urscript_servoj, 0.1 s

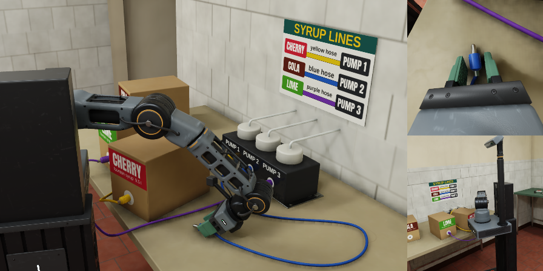R joints 110 81 52 9 94 9, -66 -427 22, 41 63 -66, 84 -54 1, 36. Torso joints 579. Base. Camera -1118 -208 751, 90 -18 -39, -19 -98 0
servoj([1.9276, 1.4215, 0.9153, 0.1651, 1.6383, 0.1509])
rq_move(157)
set_torso([0.579])
set_base([0.000, 0.000, 0.0000])

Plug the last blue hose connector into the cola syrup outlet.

servoj([1.9278, 1.4223, 0.9140, 0.1651, 1.6393, 0.1509])
rq_move(255)
